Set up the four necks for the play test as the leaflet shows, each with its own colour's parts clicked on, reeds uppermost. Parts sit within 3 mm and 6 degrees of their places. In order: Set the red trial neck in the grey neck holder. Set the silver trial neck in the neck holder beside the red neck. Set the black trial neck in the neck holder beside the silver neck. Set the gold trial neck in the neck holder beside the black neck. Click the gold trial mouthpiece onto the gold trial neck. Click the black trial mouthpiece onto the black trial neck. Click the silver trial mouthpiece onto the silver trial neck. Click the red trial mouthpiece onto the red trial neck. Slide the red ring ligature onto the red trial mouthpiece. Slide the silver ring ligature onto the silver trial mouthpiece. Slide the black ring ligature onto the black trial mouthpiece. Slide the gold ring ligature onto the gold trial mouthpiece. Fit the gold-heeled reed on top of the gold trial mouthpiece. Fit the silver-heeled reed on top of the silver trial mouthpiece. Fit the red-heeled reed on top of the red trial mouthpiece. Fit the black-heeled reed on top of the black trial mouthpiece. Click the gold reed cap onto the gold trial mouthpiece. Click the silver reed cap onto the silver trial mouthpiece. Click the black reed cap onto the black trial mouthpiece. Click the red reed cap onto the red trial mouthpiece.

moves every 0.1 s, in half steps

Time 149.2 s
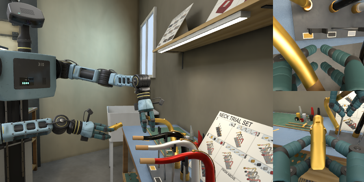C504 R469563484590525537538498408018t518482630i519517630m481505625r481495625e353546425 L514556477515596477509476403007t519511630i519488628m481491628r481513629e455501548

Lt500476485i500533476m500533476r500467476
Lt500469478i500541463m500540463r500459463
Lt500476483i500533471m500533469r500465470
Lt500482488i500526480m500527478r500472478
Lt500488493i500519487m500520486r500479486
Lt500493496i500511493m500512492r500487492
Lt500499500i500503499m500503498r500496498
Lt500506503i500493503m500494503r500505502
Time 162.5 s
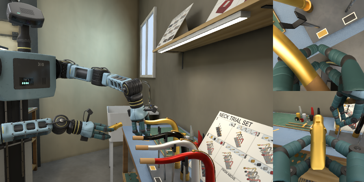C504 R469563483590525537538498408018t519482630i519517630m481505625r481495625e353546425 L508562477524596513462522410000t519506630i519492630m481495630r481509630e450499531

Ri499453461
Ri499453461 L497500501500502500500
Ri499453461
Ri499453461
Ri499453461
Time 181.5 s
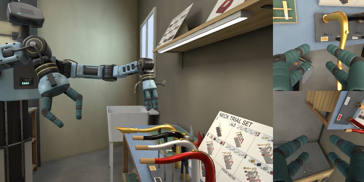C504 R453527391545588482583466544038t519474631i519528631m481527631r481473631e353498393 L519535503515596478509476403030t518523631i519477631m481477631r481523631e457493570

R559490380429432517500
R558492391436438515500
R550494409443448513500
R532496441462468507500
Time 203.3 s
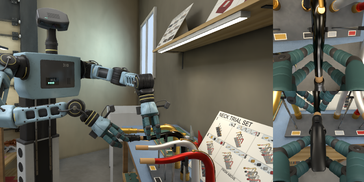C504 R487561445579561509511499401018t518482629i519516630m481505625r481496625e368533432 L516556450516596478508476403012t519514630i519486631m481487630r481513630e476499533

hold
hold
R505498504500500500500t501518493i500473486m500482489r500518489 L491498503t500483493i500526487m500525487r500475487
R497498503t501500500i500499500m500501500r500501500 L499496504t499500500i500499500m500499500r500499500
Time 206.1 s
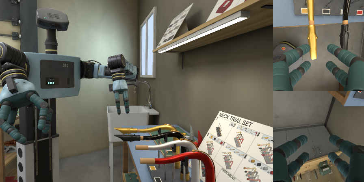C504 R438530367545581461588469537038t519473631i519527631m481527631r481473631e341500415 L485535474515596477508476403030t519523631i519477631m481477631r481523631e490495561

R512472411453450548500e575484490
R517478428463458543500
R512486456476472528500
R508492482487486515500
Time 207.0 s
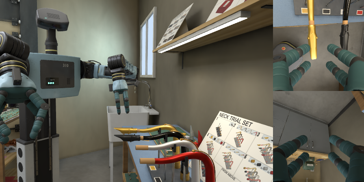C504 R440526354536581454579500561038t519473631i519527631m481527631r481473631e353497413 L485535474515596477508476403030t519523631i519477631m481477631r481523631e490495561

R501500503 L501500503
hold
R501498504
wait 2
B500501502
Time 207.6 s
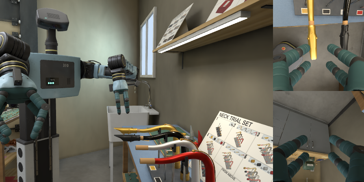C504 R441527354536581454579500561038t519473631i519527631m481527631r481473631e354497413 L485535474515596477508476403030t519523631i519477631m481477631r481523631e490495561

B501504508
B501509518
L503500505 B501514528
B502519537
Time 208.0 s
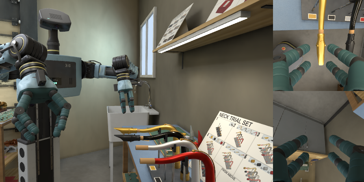C504 R451527360538581456576499565038t519473631i519527631m481527631r481473631e362497415 L490535481516596478513476404030t519523631i519477631m481477631r481523631e491495570

B503524545
B503528553
B502531560
B502534566
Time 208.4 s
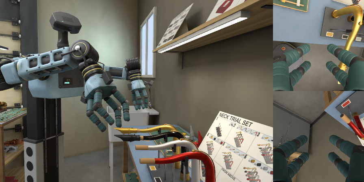C504 R491527387545581463564500577038t519473631i519527631m481527631r481473631e388497423 L508535513520596481529476407030t519523631i519477631m481477631r481523631e493495596

B503537571
B503539576
B503541580
B502542583
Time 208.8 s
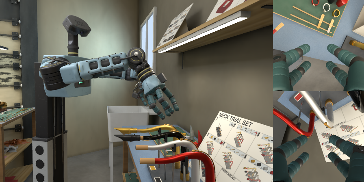C504 R533527430552582474545500589038t519473631i519527631m481527631r481473631e424497442 L521535557523596486549476416030t519523631i519477631m481477631r481523631e488495633

B503543583
B503543583
B503542582
B502541581
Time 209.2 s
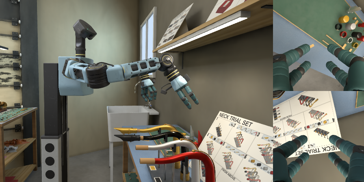C504 R565527487557581488522500598038t519473631i519527631m481527631r481473631e457497471 L523535607526596492568476431030t519523631i519477631m481477631r481523631e473495672

B502539577
B502537573
B503535567
B503532561
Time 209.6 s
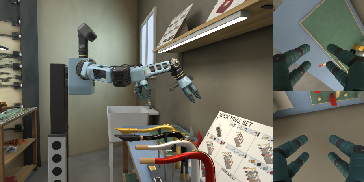C504 R582526540558581500501500600038t519473631i519527631m481527631r481473631e480497503 L515535649527596498581476447030t519523631i519477631m481477631r481523631e452495703

B503528554
B502523547
B502519538
B501515529
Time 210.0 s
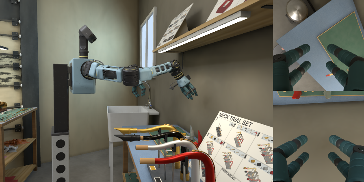C504 R586526575558581507488500599038t519473631i519527631m481527631r481473631e491497527 L506535674527596501587476458030t519523631i519477631m481477631r481523631e435495720

B501510519
B501505510
hold
hold
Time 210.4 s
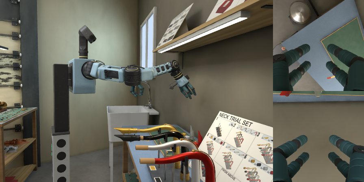C504 R587526581557581509485500599038t519473631i519527631m481527631r481473631e493497533 L504535678527596502588476460030t519523631i519477631m481477631r481523631e430495725

hold
hold
hold
hold
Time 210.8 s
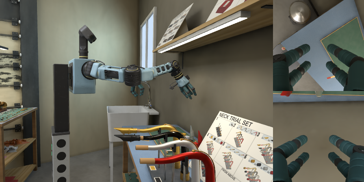C504 R587527581557581509485500599038t519473631i519527631m481527631r481473631e493497533 L504535678527596502588476460030t519523631i519477631m481477631r481523631e430495724

hold
hold
R498504499
R496534501
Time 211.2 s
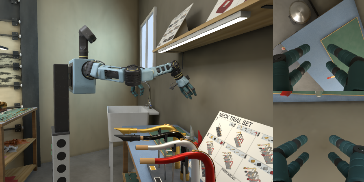C504 R587527581557581509485500599038t519473631i519527631m481527631r481473631e493497533 L504535678527596502589476460030t519523631i519477631m481477631r481523631e430495724

R495572503
R495614503
R497638501
R497652501
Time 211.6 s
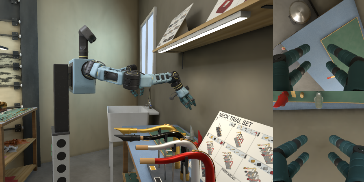C504 R587543581557581509485500599038t519473631i519527631m481527631r481473631e492503533 L504535678527596502588476460030t519523631i519477631m481477631r481523631e430495724

R496654501
R493646502
R494628500
R495586503
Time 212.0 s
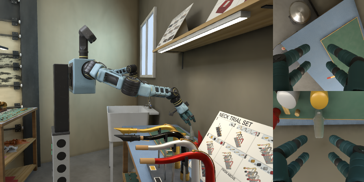C504 R587571581557582509485500599038t519473631i519527631m481527631r481473631e491512536 L504535678527596502588476460030t519523631i519477631m481477631r481523631e430495724

R496542501
R496512501
hold
hold
hold
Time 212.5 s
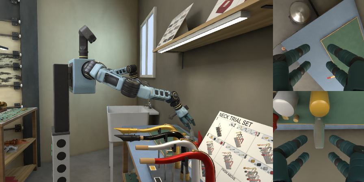C504 R587575581557581509485500599038t519473631i519527631m481527631r481473631e490514537 L504535678527596502589476460030t519523631i519477631m481477631r481523631e430495724

hold
R497496501
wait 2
R508508502500504500500
R517522506500508500500
R525534508500508500500
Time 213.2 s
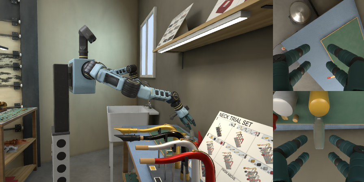C504 R588576581557582508487500599038t519473631i519527631m481527631r481473631e491514540 L504535678527596502588476460030t519523631i519477631m481477631r481523631e430495724

R527540509500506500500
R525536506
R520530502t500506500i500495500m500496501r500504501
R510516501499502497500
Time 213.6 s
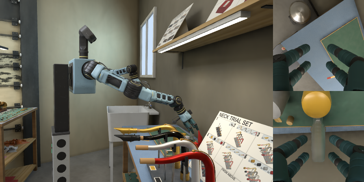C504 R593583582557582507489499599036t519474631i519526631m481527631r481474631e493517549 L504535678527596502589476460030t519523631i519477631m481477631r481523631e430495724

Rt500506500i500495500m500495500r500504500
Rt500502500i500498500m500498500r500502500
Rt500509497i500487496m500487496r500513496
Rt500504500i500495500m500495500r500505500
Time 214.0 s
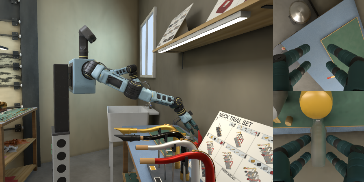C504 R594584582558581506490500600024t519480631i519521631m481521631r481479631e493517551 L504535678527596502588476460030t519523631i519477631m481477631r481523631e430495724

Rt500501500i500499500m500495500r500505500
Rt500512495i500482493m500485494r500515494
Rt500525487i500463478m500467480r500533480
Rt500531482i500456469m500461471r500539471
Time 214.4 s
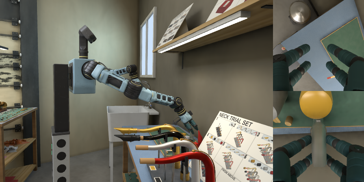C504 R594584582558581506490500600020t519482630i519519631m481511628r481489628e494517551 L504535678527596502589476460030t519523631i519477631m481477631r481523631e430495724

R496494501i500455467m500470476r500529476 L501498504t500502500i500498500m500498500r500502500
R496478501t500530482i500453464m500470475r500530475 L520500523500498500500
R496458499t500530482i500453463 L547500544500494500500
R498426499m500469475e506470475 L574502570501490498500
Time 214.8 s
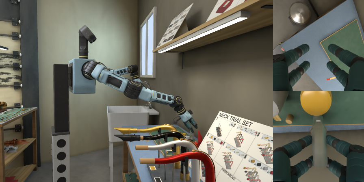C504 R594581582558581506490500600018t519484629i519518631m481505625r481495625e494516549 L507535681527596502589476461033t519525632i519475631m481475631r481525631e431495724

R496400501e509460467 L594502587501488498500
R494378504501502503500 L603502596501486498500
R488370511504504506500 L605502599501486496500
R473382533515516513500 L595500589501488496500
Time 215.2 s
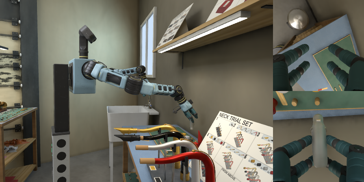C504 R594563583557582506491499600018t519484629i519518631m481505625r481495625e494509543 L525536696526596504592477468034t519525632i519475631m481475631r481525631e437493717

R453402556527528521500 L579500576503490497500
R433428585538542531500 L547500549
R419448602546552540500 L521498526503496497500
R411460614551556544500
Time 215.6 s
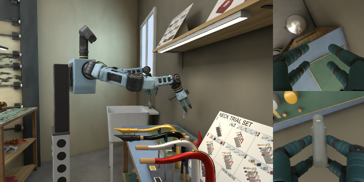C504 R584549595546588511514480597018t519484629i519518631m481505625r481495625e496506544 L536536706526596506593476472034t519525632i519475631m481475631r481525631e444490708

R406464617552558546500e511500537 L497498503
R406466617552560546500
R406466615552560546500
R406466615554560547500
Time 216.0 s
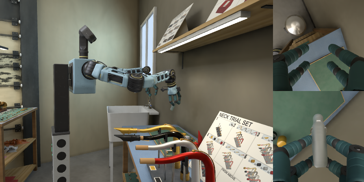C504 R568543615529592526553462576018t519484629i519518631m481505625r481495625e497507549 L536536706527596506593476472034t519525632i519475631m481475631r481525631e444490708

R406468617554558547500
R406466617554558547500
R406468617554558547500
R404468614554560547500
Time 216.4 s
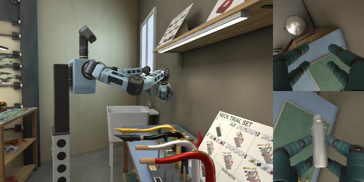C504 R555539633518588544581461544018t519484629i519518631m481505625r481495625e496512552 L536536706527596506593476472034t519525631i519475631m481475631r481525631e444490708

R404468614554560547500e486542518
R404468616554560547500e484544522
R406468615555558545500i500453462
R414470605550552541500
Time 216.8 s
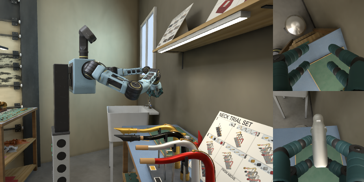C504 R537533655517573566598481496018t519484629i519518631m481505625r481495625e493519556 L536536706527596506593476472034t519525631i519475631m481475631r481525631e444491708

R426474586541542534500
R451484556529528522500
hold
hold
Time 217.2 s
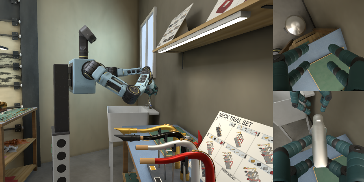C504 R528529667520562576597500474018t519484629i519518630m481505625r481495625e491525560 L536536707527596506593476472034t519525631i519475631m481475631r481525631e444491708

R496496499
hold
hold
hold
R496500499 L494498498
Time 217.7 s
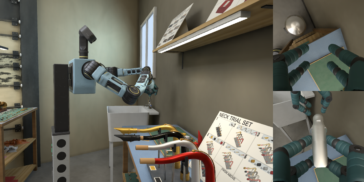C504 R528529667520562576597500474018t519484629i519518630m481505625r481495625e490525560 L536536707527596506593476472034t519525632i519475631m481475631r481525631e444491708

L492498498
R497502497
L494498498
R498500499
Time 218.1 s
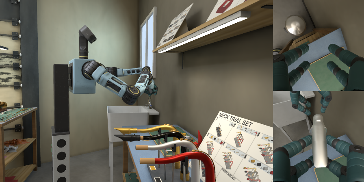C504 R528529667520562576597500474018t519484629i519518630m481505625r481495625e490526560 L535536706527596506593476472034t519525631i519475631m481475631r481525631e444491708

hold
hold
B500499498
Rt499530484i500453461 B500495492
B500490484
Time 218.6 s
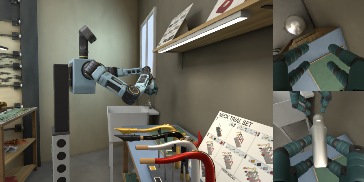C504 R528529666521562576596500473018t519484629i519518630m481505625r481495625e490526558 L536536705527596506593476471034t519525631i519475631m481475631r481525631e445491707

B500485475
B500480466
B500475458
B499471450
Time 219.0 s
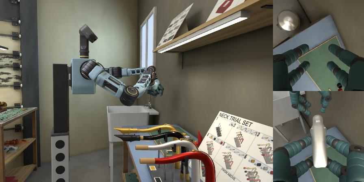C504 R536530645528562573593500464018t518484630i519518630m481505625r481495625e488526542 L548536684528596503590476463034t519525632i519475631m481475631r481525631e457491694

B499467443
B499463437
B499459432
R497498495 B498456426
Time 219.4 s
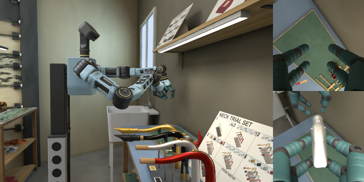C504 R545530605541562567585500448018t518484630i519518630m481505625r481495625e479526511 L563536640528596498581476447034t519525632i519475631m481475631r481525631e476491667

B497454422
B497453419
B497452418
B497451416
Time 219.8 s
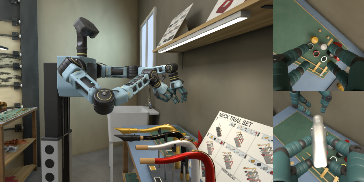C504 R546530556554562557573500432018t518484630i519518630m481505625r481495625e459526475 L571536587527596493569476432034t519525632i519475631m481475631r481525631e493491627

B497450416
B498450416
B498452418
B498454420
